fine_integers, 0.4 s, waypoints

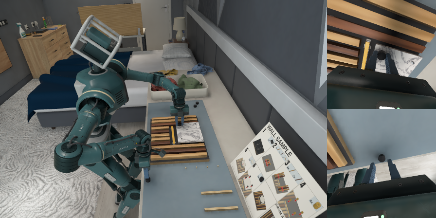R 264 -368 70, 0 0 -100, -1 -100 0, 35. L 457 -1 78, 0 0 -100, 100 6 0, 24. Base. Camera 358 -1075 858, 0 85 -53, 100 -4 -5
26409,-36817,7016,31378,-90,6,3500,45728,-110,7775,21518,22864,-14,2356,0,0,0

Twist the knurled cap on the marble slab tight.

26414,-36818,7017,31378,-91,6,3500,45692,-110,7670,29174,11621,-30,47,0,-15,0
